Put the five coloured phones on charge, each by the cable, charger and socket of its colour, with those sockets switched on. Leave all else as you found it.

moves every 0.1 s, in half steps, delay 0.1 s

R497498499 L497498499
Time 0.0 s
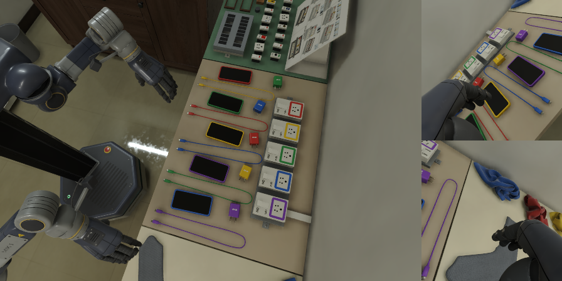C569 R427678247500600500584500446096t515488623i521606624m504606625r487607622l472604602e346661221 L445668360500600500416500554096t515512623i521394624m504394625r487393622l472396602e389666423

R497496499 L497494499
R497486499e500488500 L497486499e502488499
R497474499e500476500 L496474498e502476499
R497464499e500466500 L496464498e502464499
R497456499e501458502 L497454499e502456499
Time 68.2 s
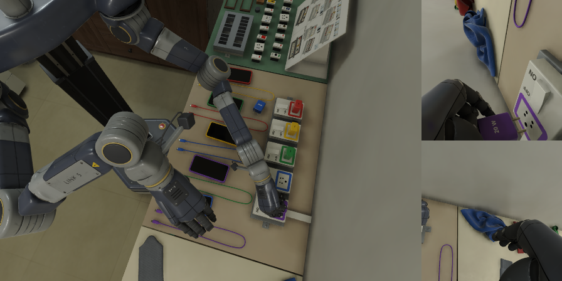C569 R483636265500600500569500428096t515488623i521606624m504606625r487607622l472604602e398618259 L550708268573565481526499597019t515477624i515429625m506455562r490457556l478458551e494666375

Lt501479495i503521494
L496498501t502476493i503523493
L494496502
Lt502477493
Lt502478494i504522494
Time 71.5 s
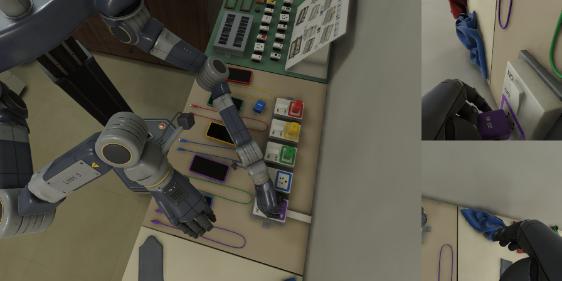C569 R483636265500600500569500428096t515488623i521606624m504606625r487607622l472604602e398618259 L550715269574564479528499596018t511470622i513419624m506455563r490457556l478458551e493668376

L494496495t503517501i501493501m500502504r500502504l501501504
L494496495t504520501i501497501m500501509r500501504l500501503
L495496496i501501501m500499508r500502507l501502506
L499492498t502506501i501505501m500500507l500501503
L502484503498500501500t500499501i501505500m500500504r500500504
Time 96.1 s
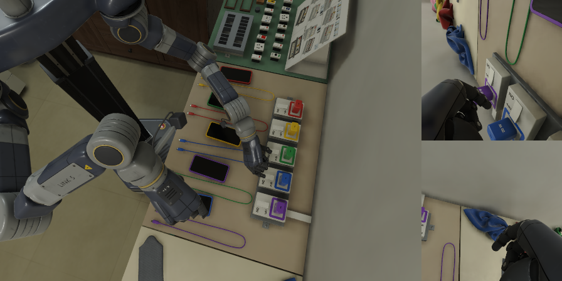C569 R478637266502600502573500432050t515500625i515587621m506544574r490540566l479539559e393622255 L537705305570570485534486593047t515494622i515410625m506456574r490460566l479461560e483681406

R409526517508472494500t500510491i501489486 L413496494511524534500t501490485i501512482
R407540516511470495500t500513483i501490491e408568469 L403498490516526537500t501489487i501510485e527476486
R410554514513468494500t500510485i501490498e403580480 L400498489519526538500t501487493i501509492e530472477
R417566514514466495500t501511490i501489500e403592494 L401500491520526540500i501510498e526476467
R420574514512466496500t501510496i500495500e406596509 L401500491522528538500t501492500i501506500e525478458
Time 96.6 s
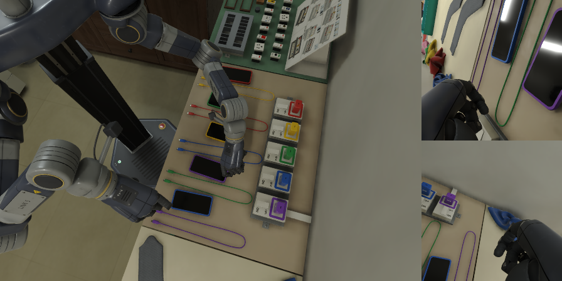C569 R456647270506599511588500453026t516516608i517571608m506544574r490540566l479539559e373637249 L513706303542589483557488582024t516479607i516425608m506456574r490460566l479461560e488676403

R420574514512468496500t501510499i500496500e407596523 L400500489525528536500t501495498i501506498m500500499r500500499l500499499
R420574514513468498500t500503500i500497499e410594538 L399502487527526535500t500504500i500502500m500501500r499500500l500499500
R421574513513468498500t500508497i502488494m500500498r500500498l500500499e415588549 L399502487528526534500t500497500i500504501
R421574513513468498500t501500500i500499500m501500500r499500500l500500501e420582560 L402502488529528531500t500494498i502511497m500500499r500499499l500500499
R424574514513468498500t501503500m500500501l500500501 L400502486530528530500t500501500i500502500m500499500r500500501l500501500
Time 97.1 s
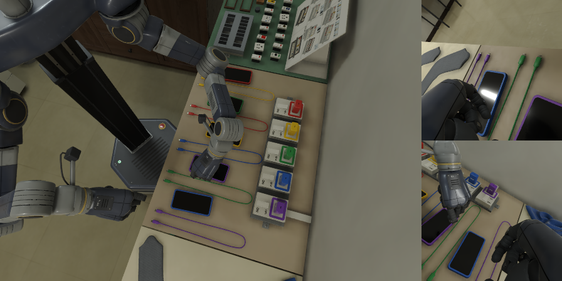C569 R434668274504597525598501482009t517527605i518560605m506544573r490540566l479539559e347663257 L484707301507600501579493561015t517474607i517433608m506457574r490460566l478460559e493670389

R429576513512468499500t501505499i500498500m500500501r500500499l500500499 L400502486533526526500t500499499i500502499
R435582511513468501500t500502500i500502501r501500500l500499500 L400504486534526525500t501489496i501509496m500500499r500500499l501500499
R444588510513468501500l501500500 L406504487532524522500t501499501i500498501m500500501r500499500l501500500
R451592510511466502500r500500501l500500501e478532552 L417504489529520517500t500501501
R457588508509468503500e485520537 L442504494521514512500i499493503r500500501l500500501
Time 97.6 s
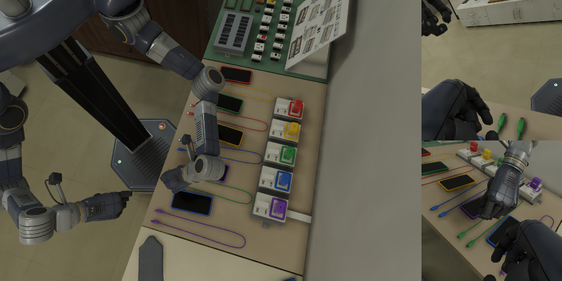C569 R414694278494592538599500516009t517530606i518564608m506543574r491540566l479539559e331683281 L454708297488593536593498536007t518469606i518437607m506456574r490459566l479461559e488666362

R463578506509474503500e492516527 L464502498513510508500t500502501
R475558505507480503500e497510517 L484500501
R485534506503488501500e500504507
R493514505501494502500
hold
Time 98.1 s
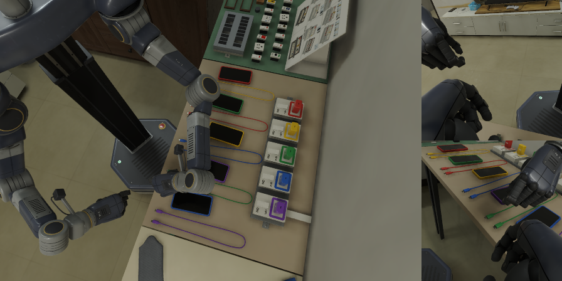C569 R408708279486590542595499532009t517529606i518565608m506543574r490540566l478539560e329686286 L449708297487590542595499532011t517471607i518435608m506456574r490460566l479461559e485665357

hold
hold
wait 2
R499498503 L502500503
hold
hold
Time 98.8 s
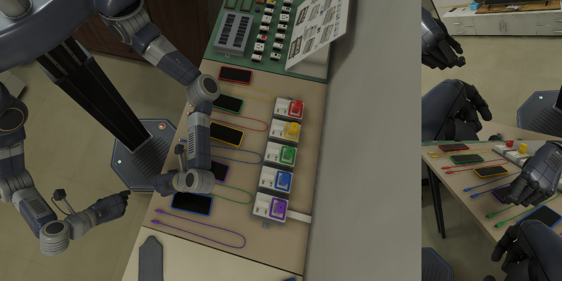C569 R408708279486590542595500532009t517529606i518565608m506543574r490540566l478539560e329686285 L450708297486590541595499532011t517471607i518435608m506456574r490460566l479461559e485666357

L499500503
hold
B500500502
B500500508
B500500518
B500500528
B500499538
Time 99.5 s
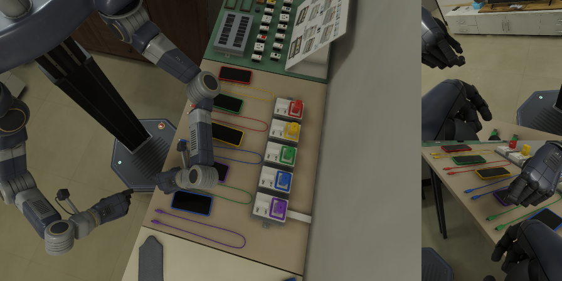C569 R411708280484590541593500536009t517529606i518565608m506543574r490540566l478539560e332686284 L452708300485590541593499536011t517471607i518435608m506456574r490460566l479461559e486666360

B500499546
B500500554
B500500560
B500499566
B500499571
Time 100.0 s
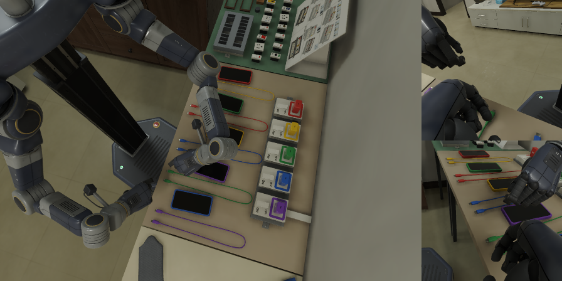C569 R429708288476590537584500554009t517529606i518565608m506543574r490540566l478539560e349686276 L465708316477590537584499554011t517471607i518435608m506456574r490460566l479461559e486666380

B501500575
B501500577
B500499578
B500499578
B500499576
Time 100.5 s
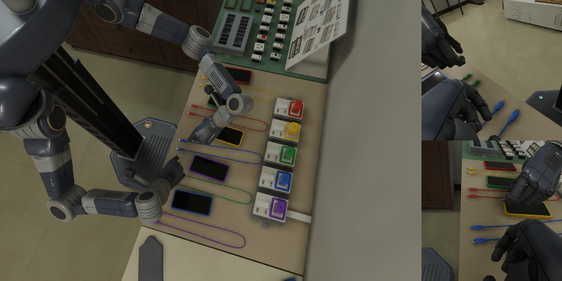C569 R454708307465590527562500578009t517529606i518565608m506543574r490540566l478539560e384686270 L479708345466590528562500578011t517471607i518435608m506456574r490460566l479461559e477666415

R497498502 B500499573
B500500570
B500500565
B500499558
B500499550
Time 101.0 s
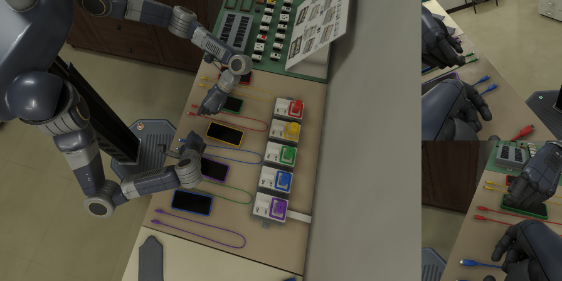C569 R468707328459590517540500592009t517529606i518565608m506543574r490540566l478539560e410686274 L482708372460590518540500592011t517471607i518435608m506456574r490460566l479461559e462666438

B500500543
B500500534
B500500524
B500500515
hold
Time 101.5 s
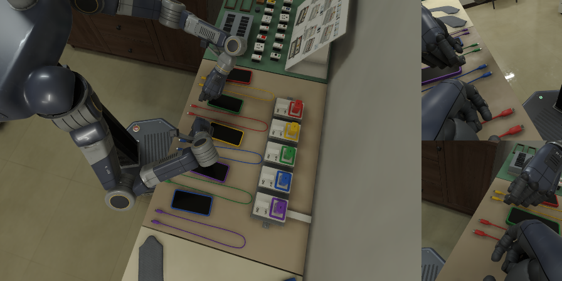C569 R472707339458590513529500596009t517529606i518565608m506543574r490540566l478539560e421686278 L482708383459590513529500596011t517471607i518435608m506456574r490460566l479461559e454666447

hold
R498500501 L497500499 B500500500
R497508507 L498510497
R497518514 L500520493
R499526520 L502532489
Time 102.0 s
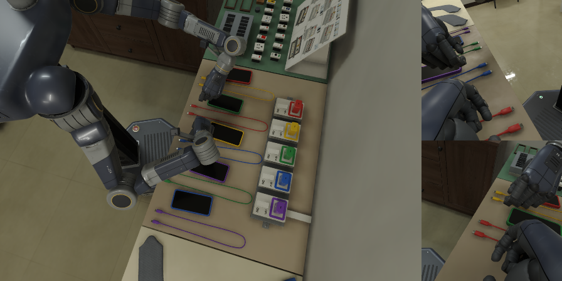C569 R472709340458590513529500596009t517529606i518565608m506543574r490540566l478539560e422686279 L482710383458590513529499596011t517471607i518435608m506456574r490460566l479461559e453666447

R499532523 L501540487
R498530521 L501536487
R497520517 L500526490
R498510508
L497502499
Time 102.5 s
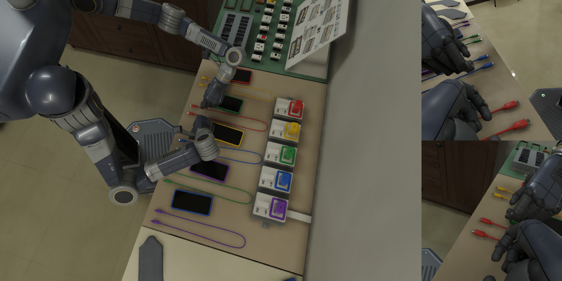C569 R472716345458590512529500596009t517529606i518565608m506543574r490540566l478539560e421689283 L482719379458590513529499596011t517471607i518435608m506456575r490460566l479461559e453668442

hold
hold
L494504502
L484510501
L472518502498498501500
L465524502
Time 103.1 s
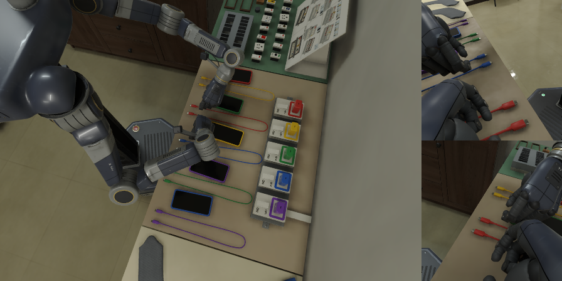C569 R472716345458590513529500596009t517529606i518565608m506543574r490540566l478539560e421689283 L480720379458590513528500596011t517471607i518435608m506456574r490460566l479461559e452669443

L460530501
L462532502e477520516
L472528502
L484522501
L490520500
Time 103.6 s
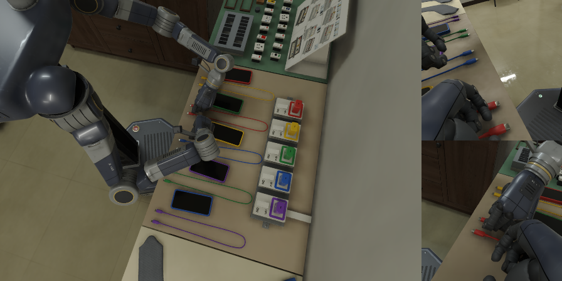C569 R472716345458590513529500596009t517529606i518565608m506543574r490540566l478539560e421689283 L472729380458590512528500596011t517471607i518435608m506456574r490460566l479461559e446675447

L496518501
L498512501
L497514502t500496500i500503501
Lt500495500
hold
